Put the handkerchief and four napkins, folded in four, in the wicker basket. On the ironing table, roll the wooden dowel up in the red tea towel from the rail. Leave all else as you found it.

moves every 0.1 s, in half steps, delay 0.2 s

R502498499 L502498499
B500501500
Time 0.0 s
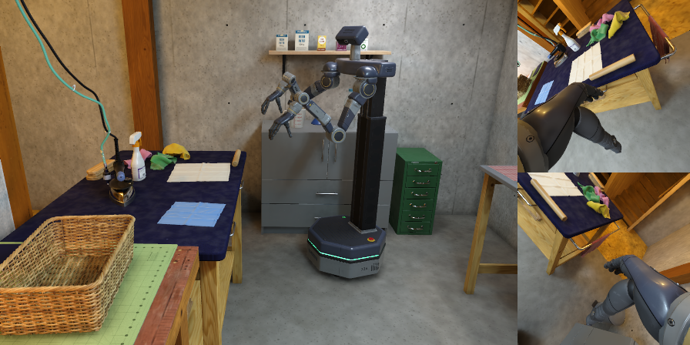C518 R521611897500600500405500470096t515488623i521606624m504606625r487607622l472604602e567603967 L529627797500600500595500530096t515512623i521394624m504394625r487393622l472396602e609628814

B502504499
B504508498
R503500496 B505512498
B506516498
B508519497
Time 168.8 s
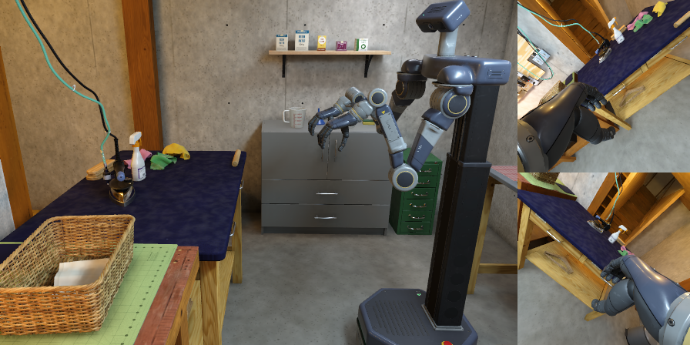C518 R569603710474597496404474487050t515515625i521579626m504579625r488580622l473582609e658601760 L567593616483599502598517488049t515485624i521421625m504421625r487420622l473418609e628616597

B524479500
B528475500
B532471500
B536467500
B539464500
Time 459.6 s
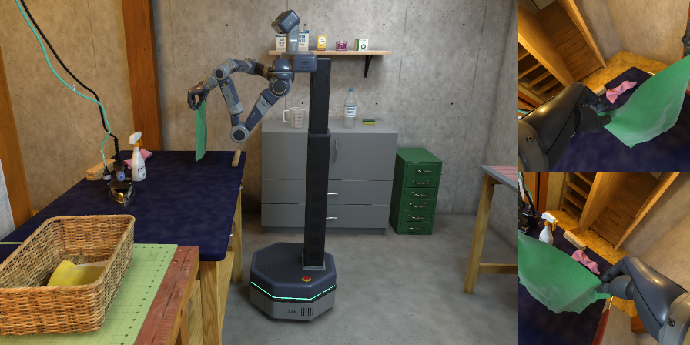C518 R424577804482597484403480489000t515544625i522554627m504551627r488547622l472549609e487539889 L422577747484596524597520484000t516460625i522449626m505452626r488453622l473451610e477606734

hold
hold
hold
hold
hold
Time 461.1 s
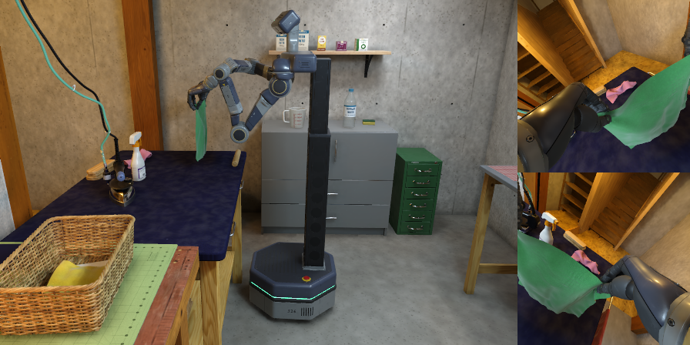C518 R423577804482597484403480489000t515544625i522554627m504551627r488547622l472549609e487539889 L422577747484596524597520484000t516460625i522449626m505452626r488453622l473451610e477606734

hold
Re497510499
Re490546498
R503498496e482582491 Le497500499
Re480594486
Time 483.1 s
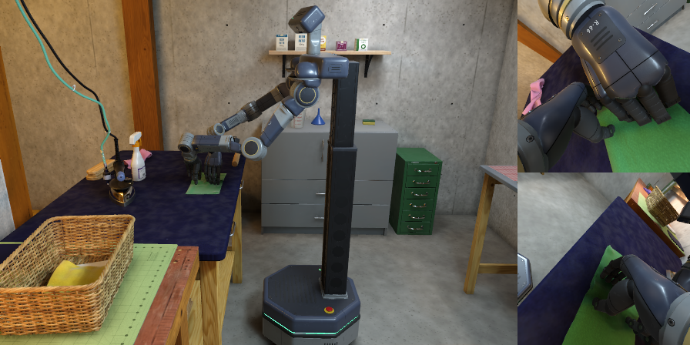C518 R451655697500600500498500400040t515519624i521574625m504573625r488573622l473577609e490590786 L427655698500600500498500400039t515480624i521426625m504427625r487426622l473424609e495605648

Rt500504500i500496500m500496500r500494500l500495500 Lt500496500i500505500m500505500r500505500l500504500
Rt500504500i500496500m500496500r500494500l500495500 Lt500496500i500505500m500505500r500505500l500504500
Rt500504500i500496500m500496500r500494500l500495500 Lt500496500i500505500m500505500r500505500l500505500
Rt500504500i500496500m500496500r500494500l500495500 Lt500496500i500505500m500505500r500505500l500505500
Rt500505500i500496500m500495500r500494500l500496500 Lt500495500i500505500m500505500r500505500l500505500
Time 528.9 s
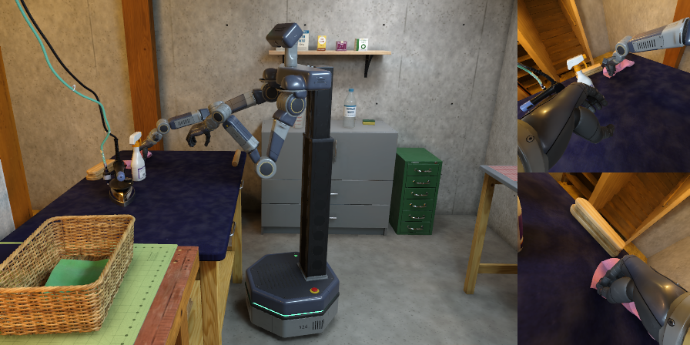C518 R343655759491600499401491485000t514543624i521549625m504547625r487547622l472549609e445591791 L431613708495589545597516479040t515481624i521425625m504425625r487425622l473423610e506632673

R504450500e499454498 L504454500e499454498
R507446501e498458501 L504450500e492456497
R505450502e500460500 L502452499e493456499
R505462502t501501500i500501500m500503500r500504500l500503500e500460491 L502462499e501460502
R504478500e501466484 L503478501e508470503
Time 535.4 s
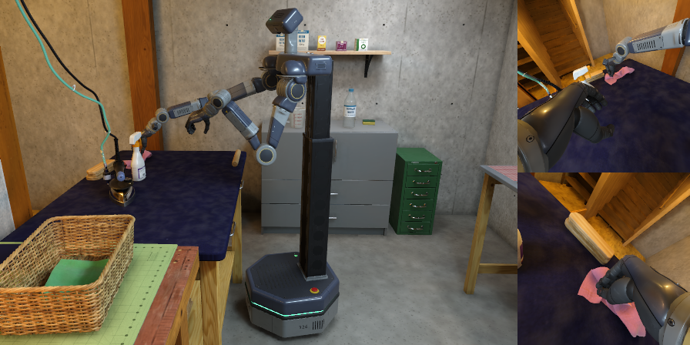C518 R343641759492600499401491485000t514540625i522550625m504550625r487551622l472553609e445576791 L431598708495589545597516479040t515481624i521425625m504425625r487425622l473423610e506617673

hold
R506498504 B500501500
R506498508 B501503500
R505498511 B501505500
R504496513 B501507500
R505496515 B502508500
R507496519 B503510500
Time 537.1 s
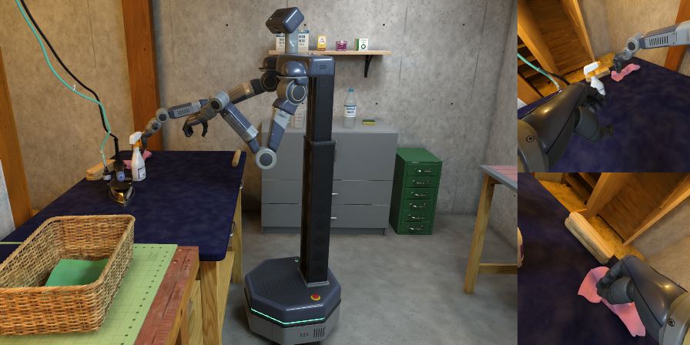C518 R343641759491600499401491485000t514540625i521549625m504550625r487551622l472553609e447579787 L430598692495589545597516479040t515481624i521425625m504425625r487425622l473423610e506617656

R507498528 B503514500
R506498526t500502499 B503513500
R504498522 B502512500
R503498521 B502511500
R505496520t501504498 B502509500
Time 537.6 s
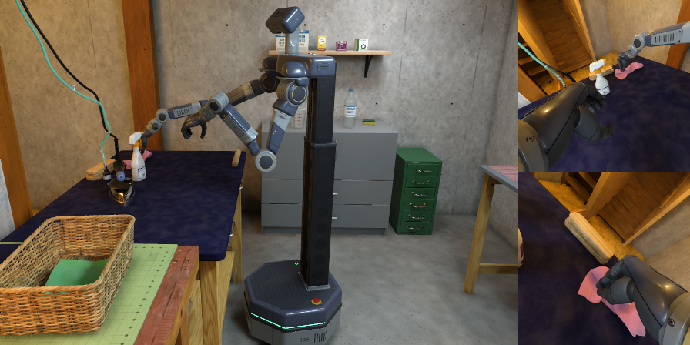C518 R343641759491600499401491485000t513540624i521549625m504550625r487551622l472553609e448580784 L430598684495589545597516479040t515481624i521425625m504425625r487425622l473423610e506617648

R505496515m500499499 B502507500
R504498512t501505499i501502500 B502506500
R503500510t501505499 B501504500
R503498505
Ri500502500
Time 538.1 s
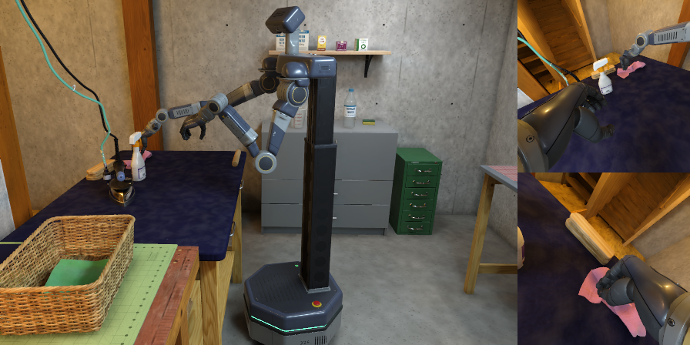C518 R343641759492600499401491485000t513540624i522549625m504550625r487551622l472553609e448580781 L430598680495589545597516479040t515481624i521425625m504425625r487425622l473423610e505617644

Rt501504499i500502500
Ri500502500
hold
hold
hold
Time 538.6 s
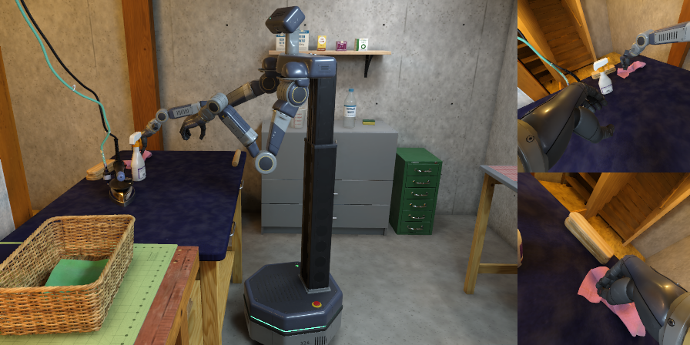C518 R343641759492600499401491485000t513540624i522549625m504550625r487551622l472553609e448580782 L430598680495589545597516479040t515481624i521425625m504425625r487425622l473423610e505617644

hold
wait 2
L502502499
R504496500t501503499e497504499 L502506499e497506499
Re499510503 L504512498e497514499
Re498514505 L504518500e497520499
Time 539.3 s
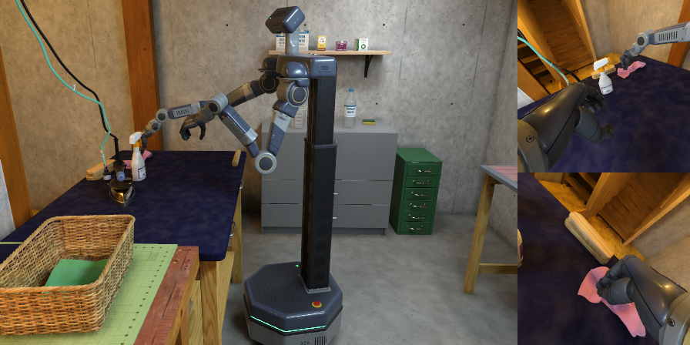C518 R343641759492600499401491485000t513540624i522549625m504550625r487551622l472553609e449581782 L430599680495589545597516479040t515481624i521425625m504425625r487425622l473423610e506618644

Rt501504498e498516505 L503522501e497524499
Re496518506 L502528499e497528499
Re496520506 L502532499e497532499
Re496522506 L502534499e497536499
Re496524506 L502536499e497538499
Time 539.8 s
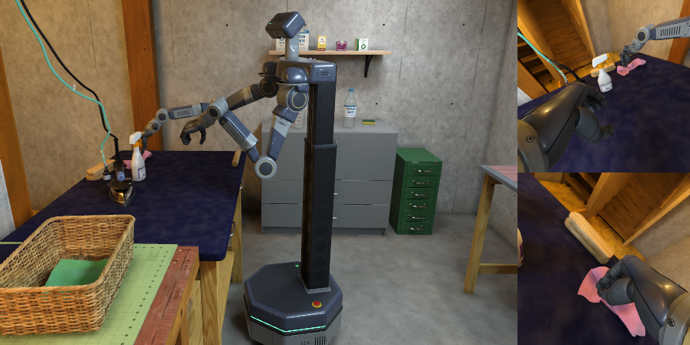C518 R343641759491600499401491485000t513540624i522549625m504550625r487551622l472553609e449586785 L430606680495589545597516479040t515481624i521425625m504425625r487425622l473423610e506625644

Re496524504 L502538499e497538499
Re496524504 L503540501e500540500
Re495522503 L504540500e500540500
Re495522503 L504538498e497538499
Re494522501 L502536499e496538497
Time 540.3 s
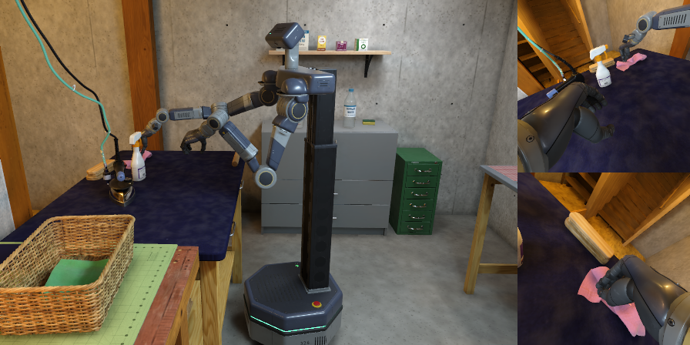C518 R343641759491600499401491485000t513540624i522549625m504550625r487551622l472553609e448593788 L430617680495589545597516479040t515481624i521425625m504425625r487425622l473423610e506637644

Re494520501 L502534499e495536498
Re496518500 L502530499e496532500
Re495514498 L502524499e497526499
Re496512497 L503520501e499520498
R504500498 L504516500e500516500
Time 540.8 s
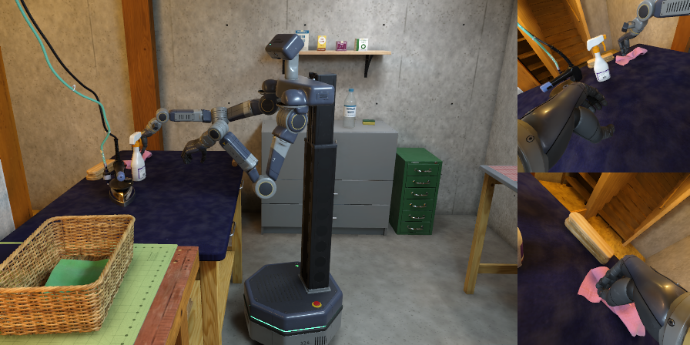C518 R343641759491600499401491485000t513540624i522549625m504550625r487551622l472553609e447599789 L430626680495589545597516479040t515481624i521425625m504425625r487425622l473423610e505646644

L504510498e500510500
hold
hold
hold
hold
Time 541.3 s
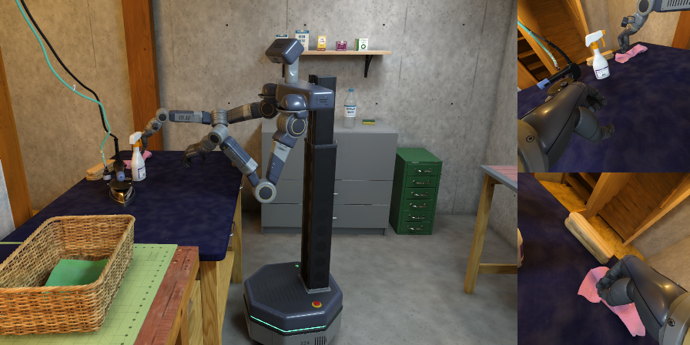C518 R343641759491600499401491485000t513540624i522549625m504550625r487551622l472553609e447600790 L430629680495589545597516479040t515481624i521425625m504425625r487425622l473423610e505648644

R499504498501500497500i501503500l500501500
R494510496501498497500t501500500i501505501m500502501r500502500l500503500
R490510494501498497500t500492500i502512501m500509500r500508500l501507500
R493510495500498496500t500494500i501510501m500506500r500505500l500505500
R494510496500498496500t500488500i500515500m500512500r500510500l500510500
R494512496501498497500t501496500i499506499m500504500r500504500l500505500
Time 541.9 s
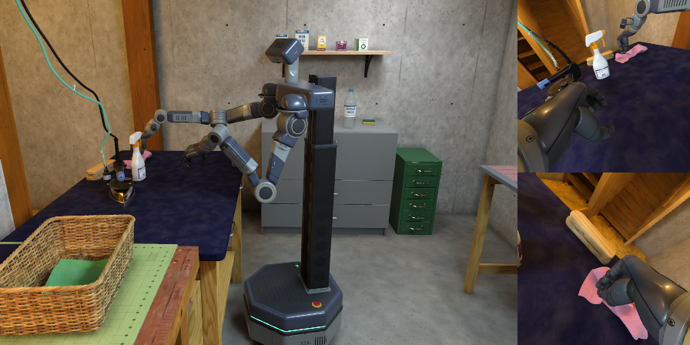C518 R341643758494600499401494484003t514537624i523554626m504555625r487556622l473557609e445599784 L430629680495589545597516479040t515481624i521425625m504425625r487425622l473423610e505648644

R496512496501498497500t501491500i499509499m500510500r500510500l500510500
R498512496501500497500t501497501i499504500m500505501r500505500l500505500
R501512497501500497500t500492500i499508500m500509500r500509500l500509500
R502512499501498497500t500495500
R503512501501498497500
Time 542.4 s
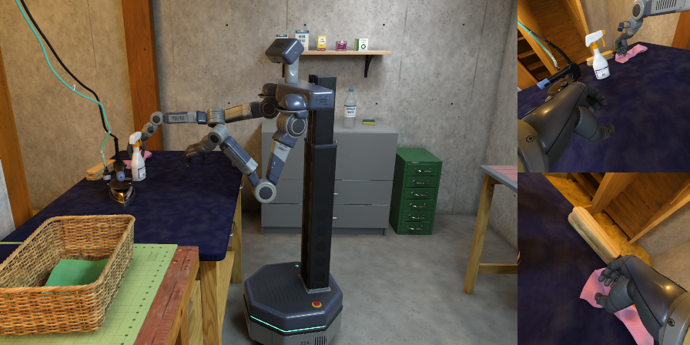C518 R339647757498600500401498483025t514527624i522567626m504566625r487566622l472568609e443597777 L430629680495589545597516479040t515481624i521425625m504425625r487425622l473423610e505649644

R504514498t501499500i500501500
R506514499i500499500
R506516499i500499500
R505516502
R504514500
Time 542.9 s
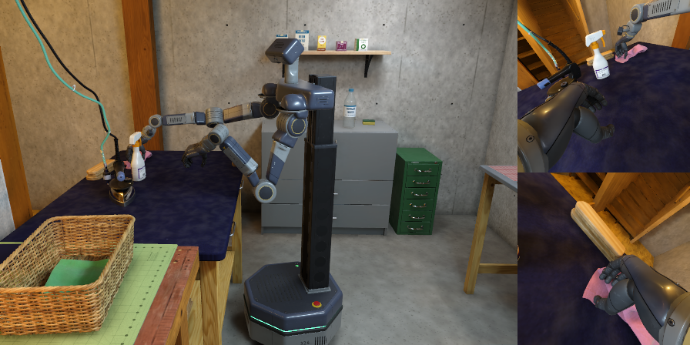C518 R339652757500600500402500482034t515522624i521571625m504571625r487571622l473573609e442597774 L430630679495589545597516479040t515481624i521425625m504425625r487425622l473423610e506649644

R504508500
hold
hold
hold
R506500499 L502502499
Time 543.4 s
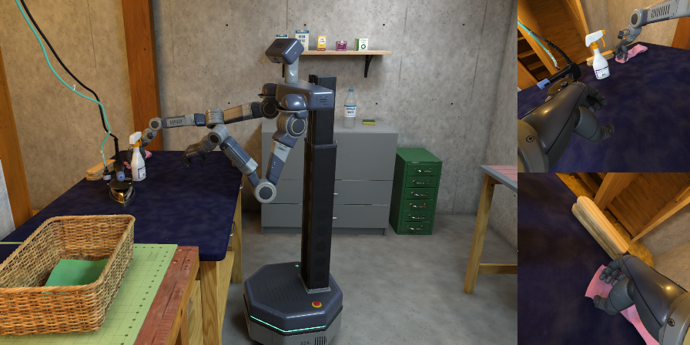C518 R339655757500600500402500482034t515522624i521571625m504571625r487571622l473573609e442597773 L430629680495589545597516479040t515481624i521425625m504425625r487425622l473423610e506649644

R506506499e498506496 L502508499e497508499
R504510500e498510496 L502510499e497512499
L503506501
hold
hold
Rt500501501i500502501
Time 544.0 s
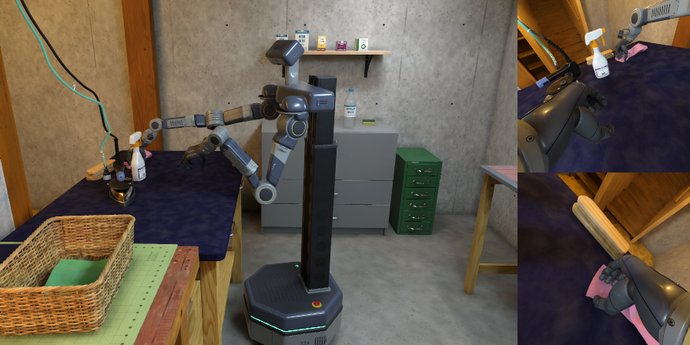C518 R339655757499600500402499482033t515522624i521570625m504571625r487571622l473573609e442598773 L430631680495589545597516479040t515481624i521425625m504425625r487425622l473423610e506650644

hold
R507506501
R509508500501500497500i500502500
R509510500
R509510500500500496500t500499500
Rt500504500i500497500m500497500r500496500l500497500 L500498500
Rt500506500i500495500m500496501r500494500l500496500
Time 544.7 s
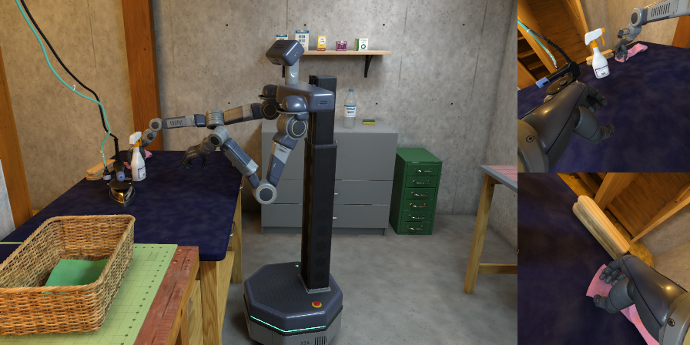C518 R339655757500600500402500482032t515524625i521571625m504571625r487571622l473573609e442598772 L430631680495589545597516479040t515481624i521425625m504425625r487425622l473423610e506650644

Rm500496500l500496500
R510510502t500506500i500495500m500495500r500494500l500495500
Rt500505500i500495500m500495500r500494500l500495500
Rt500506500i500495500m500495500r500494500l500494500
Rt500506499i500495500m500495500r500494500l500494500
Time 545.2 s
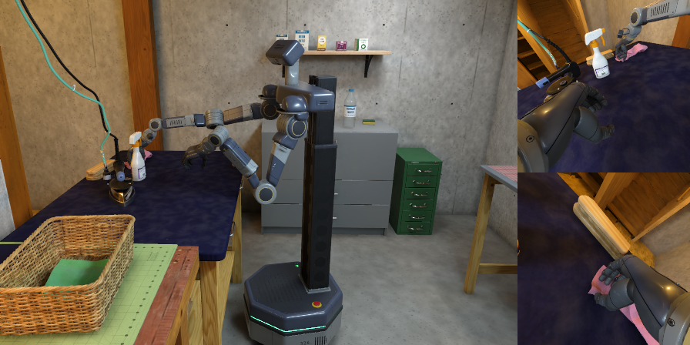C518 R339655757500600500402500482023t515529625i521567625m504566625r487565622l472569609e442598772 L430631680495589545597516479040t515481624i521425625m504425625r487425622l473423610e505650644

Rt500507499i500495500m500495500r500494500l500494500
Rt500507499i500495500m500495500r500494500l500494500
Rt500505500i500495500m500495500r500494499l500494500
Rt500504500i500495500m500495500r500494499l500494500
Rt500504500i500495500m500495500r500494500l500494500
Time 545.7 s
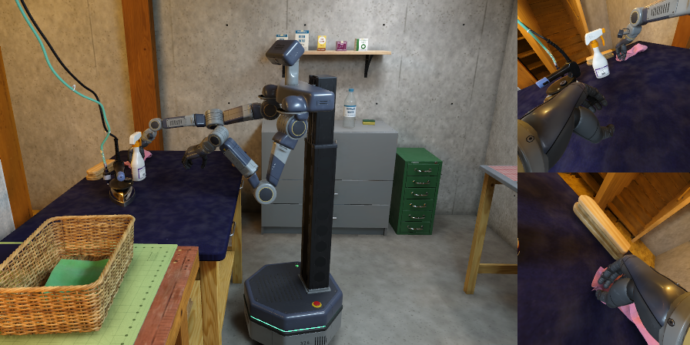C518 R339655757500600500402500482007t515537624i521559625m504558625r487555622l472559610e442598772 L430631680495589545597516479040t515481624i521425625m504425625r487425622l473423610e505650644

Rt500505500i500495500m500495500r501495500l500494500
Rt500507500i500494500m500494500l500495500
R508512503t500508499i500499499m500494499
Rt501507499i500498499m500497499
Rt501510497i500493498m500498499
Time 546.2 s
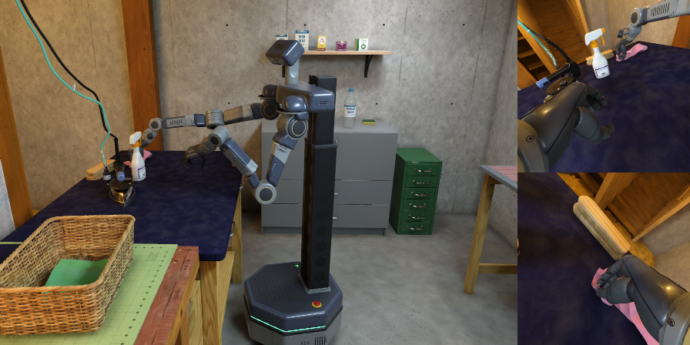C518 R339655757500600500402500482000t514540626i521554627m504551626r488547621l472550610e442598772 L430631680495589545597516479040t515481624i521425625m504425625r487425622l473423610e505650644

Rt502514495i499489497m500497498
Rt502518493i499487496m500495498
hold
hold
hold
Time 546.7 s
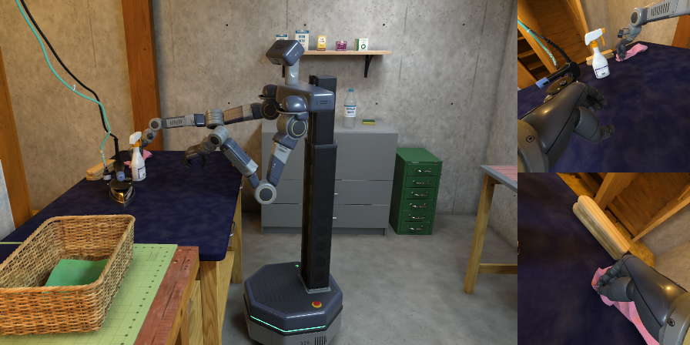C518 R339655757500600500402500482000t513544625i521554627m504549625r488547621l472549610e442598772 L430631680495589545597516479040t515481624i521425625m504425625r487425622l473423610e505650644

hold
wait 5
R507508501 L500498500
R507500501e502494499 L500488500e500488500
R507484501e503480501 L502474499e500474500
R507464501e500466500 L503462501e497462499
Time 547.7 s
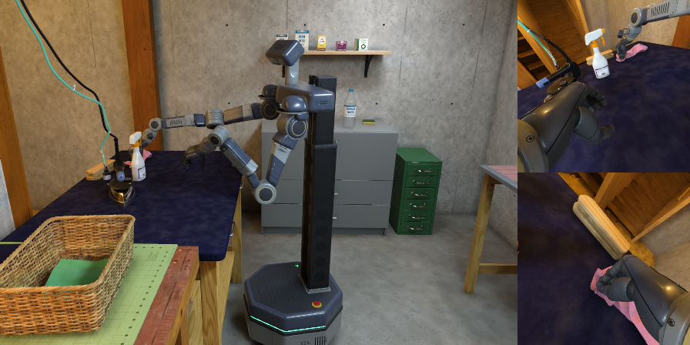C518 R339655757501600500402501482000t513547624i522552626m503549626r488547621l472549610e442597772 L430630679495589545597516479040t515481624i521425625m504425625r487425622l473423610e505649644

R506448499e500460500 L504452500e492456497
R506448499e500460500 L504452500e492456497
R506456499e499460498 L502458499e497460499
R504462500e500460496 L502462499e500460500
R504460500t502497500i499498499m501501499r500504500l500504500e499460494 L502462499e500460500
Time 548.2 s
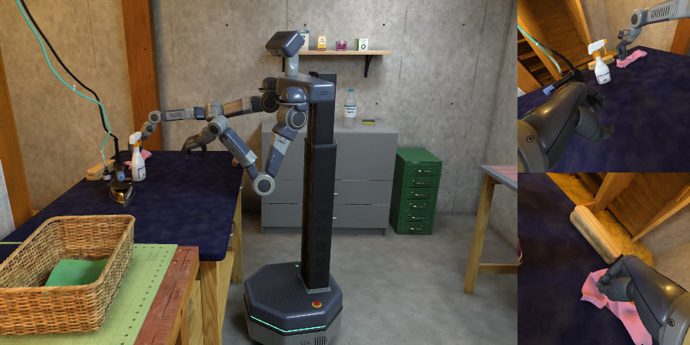C518 R340644757501600500402501482000t513547624i522552626m503549626r488547621l472549610e442587773 L430618680495589545597516479040t515481624i521425625m504425625r487425622l473423610e504638644

R506458499e500460496 L503460501e500460500
R506460499t502500500i499497499m501500499e500460496 L503460501e501460502
R506460499t502508498i499493498m500498499e499458494 L504460500e500460500
R504458500t502503499i500496498m500499499e499458494 L502460499e500460500
R504458500t501501500i500497499m500499500e499460494 L502462499e500460500
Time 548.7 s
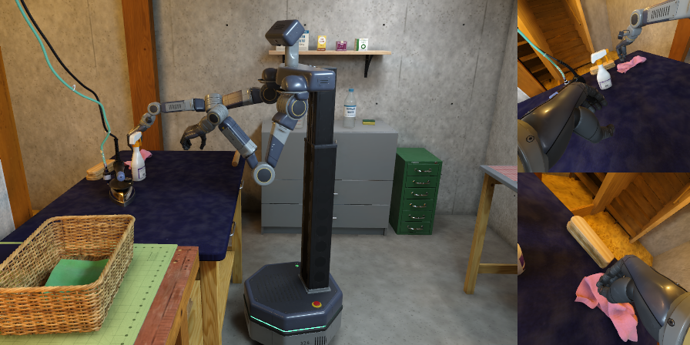C518 R340634758501600500402501482000t514544624i521552626m504550625r488551621l472553610e442578774 L430608680495589545597516479040t515481624i521425625m504425625r487425622l473423610e504629644

R506462499t501499500i500498499e499460494 L502462499e500462500
R506466499e498462492 L502466499e504464503
R504476500t501500499m500500499e499466489 L503478501e509470505
R506488499i500501500m500501500e499482489 L504490500e507484501
R506496499e501494493
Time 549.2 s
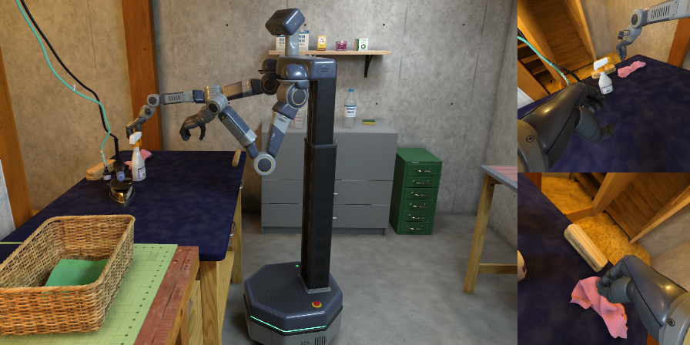C518 R340624758501600500402501482000t513543624i521550625m504550626r488551621l472553610e442567773 L430598680495589545597516479040t515481624i521425625m504425625r487425622l473423610e504619644

Rt501503499i501500500m500499500
Rt501504499
Rt501503499i500501500 L502498499
hold
Rt501502499
hold
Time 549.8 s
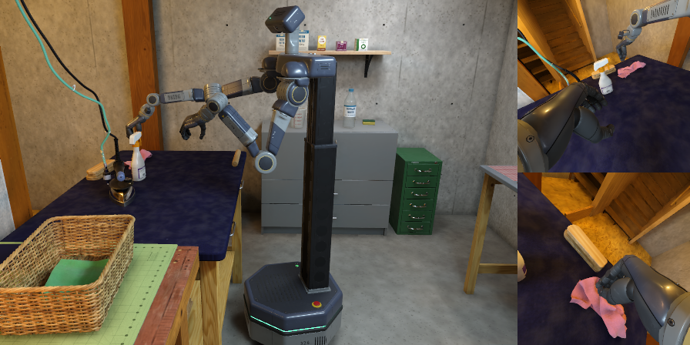C518 R340624758501600500402501482000t513542624i522549625m504550625r488551621l472553610e442565772 L430598680495589545597516479040t515481624i521425625m504425625r487425622l473423610e505617644

Rt501503499i501502500
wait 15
Rt500502498
hold
hold
hold
hold
hold
hold
hold
R510498502501502502500i501503501
R513498503500502504500t501500500i501505501m500501500r500502500l500502500
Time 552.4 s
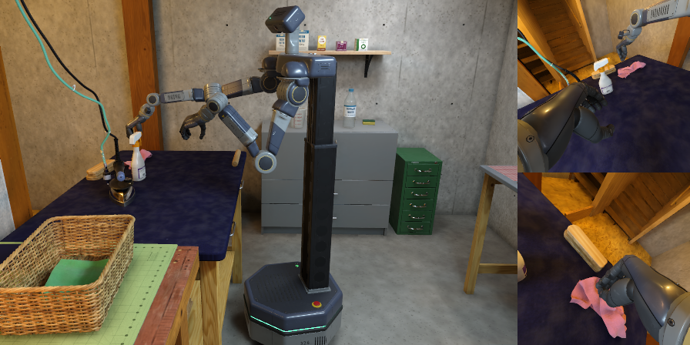C518 R340624758501600500402501482000t513541622i522548625m504550625r488551621l472553610e442565772 L430598680495589545597516479040t515481624i521425625m504425625r487425622l473423610e505617644

R512500507t500490501i502513502m500510500r499510501l500507500
R512500507499500503500t500492501i501512502m500507500r500506500l500506500
R513502505t500486501i500514500m500514500r500510500l500509500
R511500504499500503500t501483500i500521500m500517500r500515500l501513500
R507498501t501477500i500524499m500519500r500520500l501519501
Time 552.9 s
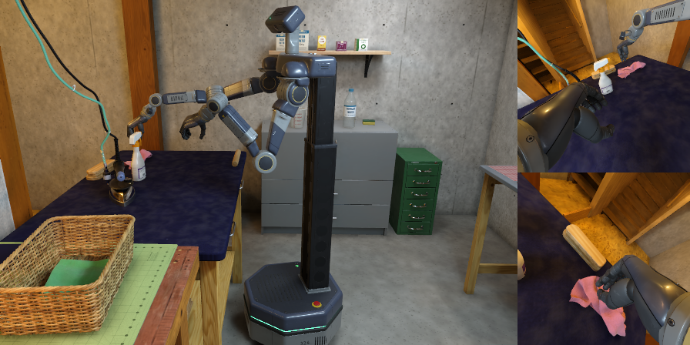C518 R341624759499600500402499483006t513535623i523555627m504556625r487558622l472558610e444569779 L430598680495589545597516479040t515481624i521425625m504425625r487425622l473423610e505617644

Rt501483500i499520499m500518500l500519500
Rr500512500l500514499
hold
hold
Rt501500501
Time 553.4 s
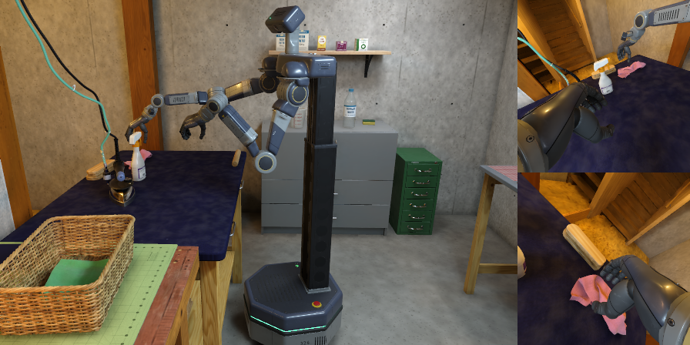C518 R342624759498600499402498483057t514511624i522583626m504582625r488580622l473583610e445571782 L430598680495589545597516479040t515481624i521425625m504425625r487425622l473423610e505617644

Rt501501501i499499499
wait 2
R504498498
R504506498e498506492 L503508501e498508501
R504520498e498522492 L503522501e498522501
R504536500e498536492 L502536499e500536500
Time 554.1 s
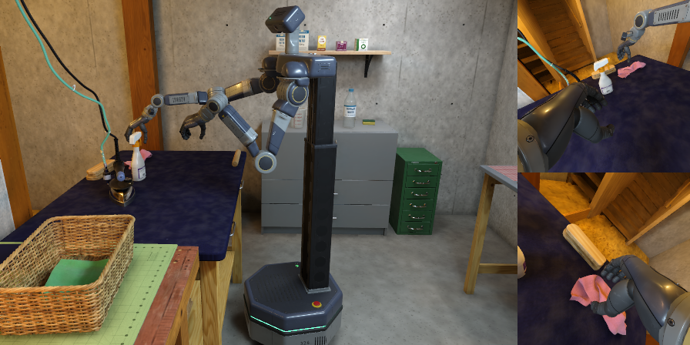C518 R342625759498600499402498483057t515511625i521582625m504583625r487582622l473584609e445571782 L430599680495589545597516479040t515481624i521425625m504425625r487425622l473423610e506618644

R504546498e498542492 L502548499e505542502
R504548498e497542490 L502550499e505544502
R504542500e498540492 L502544499e503542501
R504536500e497536495 L504536498e497538499
R504534500e497536495 L504534498e496538497
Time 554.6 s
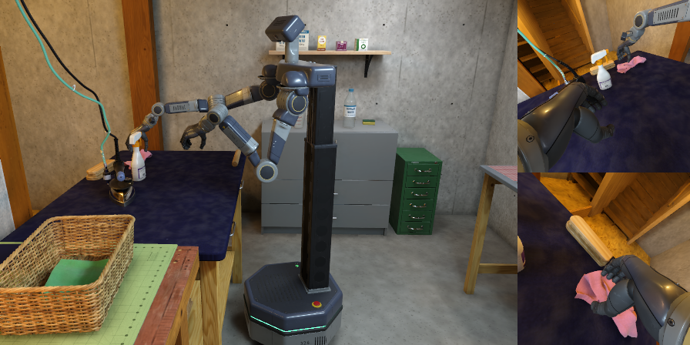C518 R342638759498600499402498483057t515511625i521582625m504583625r487582622l473584609e445583781 L430611680495589545597516479040t515481624i521425625m504425625r487425622l473423610e507629645

R502534499e497536495 L502536499e496538497
R504534498e497536495 L502536499e495538498
R504526498e498534496 L503528501e489536496
R504512500e497522499 L503514501e489522496
hold
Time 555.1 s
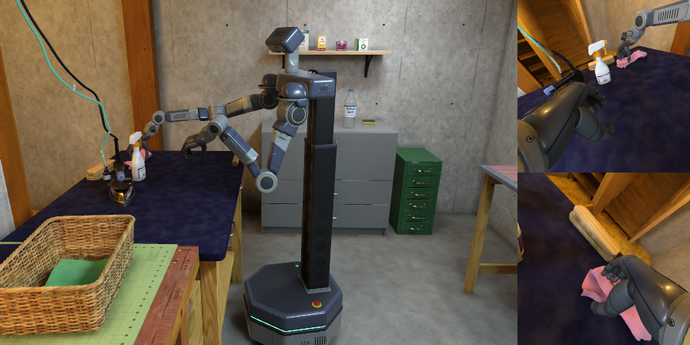C518 R342647759498600499402498483057t515511625i521582625m504583625r487582622l473584609e445593781 L430621680495589545597516479040t515481624i521425625m504425625r487425622l473423610e506640644

hold
hold
hold
R502510499
R502518499
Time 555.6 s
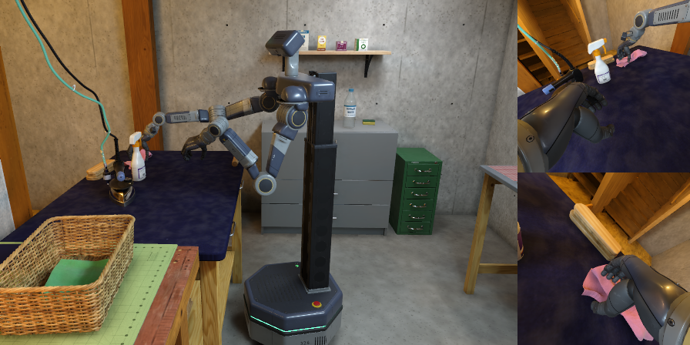C518 R342648759498600499402498483057t515511625i521582625m504583625r487582622l473584609e445594782 L430621680495589545597516479040t515481624i521425625m504425625r487425622l473423610e505640644

R504520500
R504518500
R503518501
R503516501502498499500
R504510500
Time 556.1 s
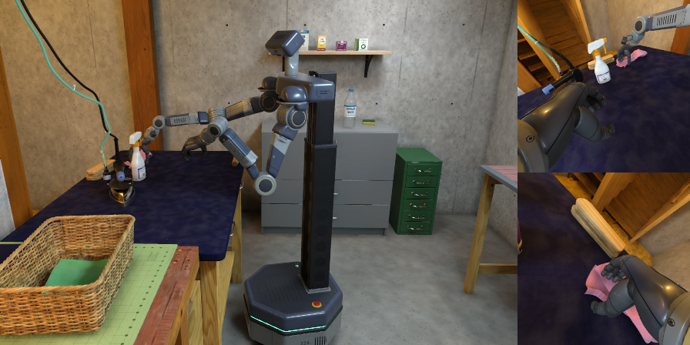C518 R342653759498600499402498483057t515511625i521582625m504583625r487582622l473584609e445596779 L430621680495589545597516479040t515481624i521425625m504425625r487425622l473423610e505641644

R504502498501500502500
R504498500
hold
hold
R504500498499500498500
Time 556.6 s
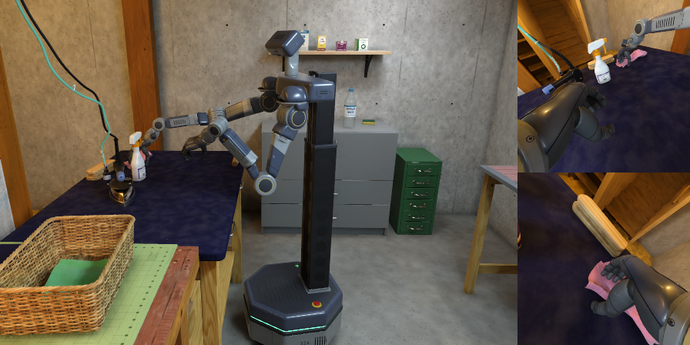C518 R342655759498600500402498482057t515511625i521582625m504583625r487582622l473584609e445596779 L430621680495589545597516479040t515481624i521425625m504425625r487425622l473423610e505641644

R504504498
R504504498501500497500
R504504500
hold
hold
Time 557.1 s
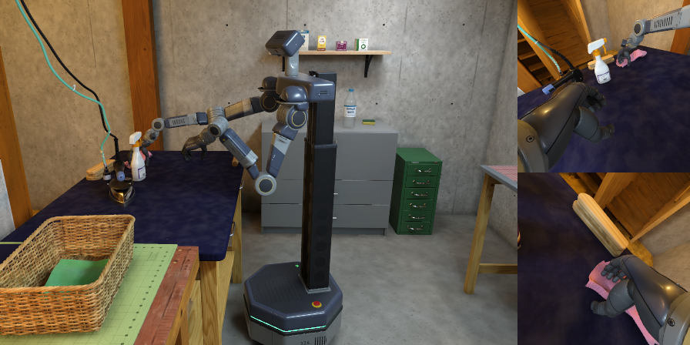C518 R341655759499600500402499482057t515511625i521582625m504582625r487582622l473584609e444595777 L430621680495589545597516479040t515481624i521425625m504425625r487425622l473423610e505640644

Rt500504500i500496501m500496501r500496500l500496500
Rt500505500i500495501r500495500l500495500
Ri500495500m500495500r500495500
R507506501t500504500i500495500m500495500r500495500l500495500
Rt500504500i500494500m500495500r500495500l500495500
Rt500504500m500495500r500494500l500495500
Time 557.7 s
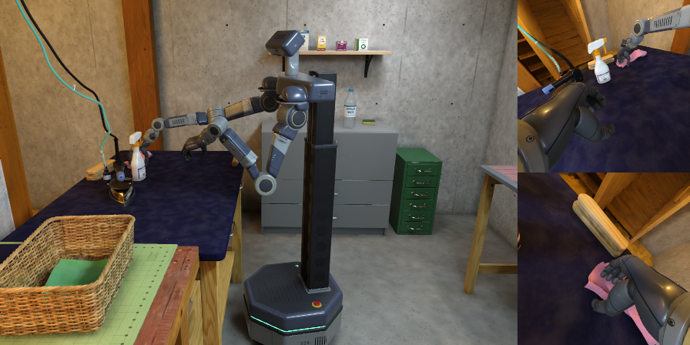C518 R341655759499600500402499482047t515515625i521578625m504577625r488577622l473579609e444595776 L430621680495589545597516479040t515481624i521425625m504425625r487425622l473423610e505641644

Rt500504500i500494500m500495500r500494500l500495500
Rt500505500i501494500m500495500r500494500l500495500
Ri501494500m500495500r500494500l500495500
Rt500505500i500494500m500495500r500494500l500495500
Rt500505500i500494500m500495500r500494500l500495500
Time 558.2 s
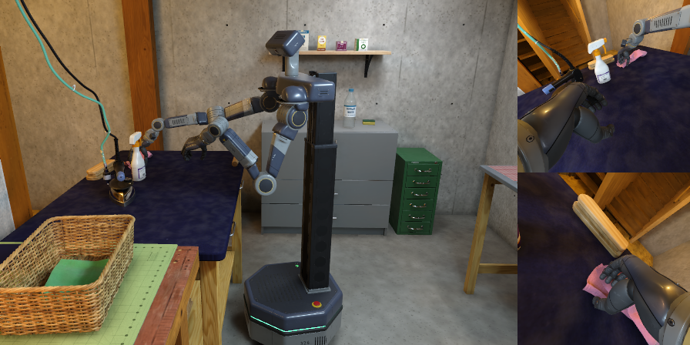C518 R341655759499600500402499482034t515522625i521571626m504570625r488568622l473571609e444595776 L430621680495589545597516479040t515481624i521425625m504425625r487425622l473423610e505641644

Rt500505500i500494500m500495500r500494500l500495500
Rt500505500i500493500m500495500r500494499l500495500
Rt500505500i500494500m500495500r500494499l500495500
R508506503501500497500t499505500i500493500m500495500r500494500l500495500
Rt499505500i500493500m500495500l500495500
